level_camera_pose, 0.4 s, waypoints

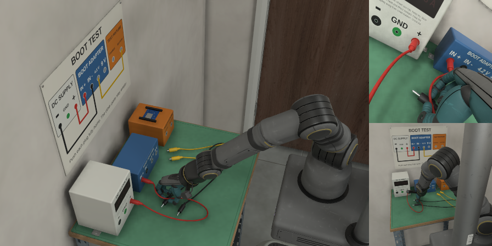R -64 1061 823, -13 98 -18, -81 0 59, 2, tips 15 29 89, 16 50 90, 5 37 59. Base. Camera 1061, -1 67 74, 100 1 0
R484765456487598482419500559002t500500500i500500500m500500500 B500500500

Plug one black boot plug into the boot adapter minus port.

R484765456487598482419500559000t503522486i504479487m500500497
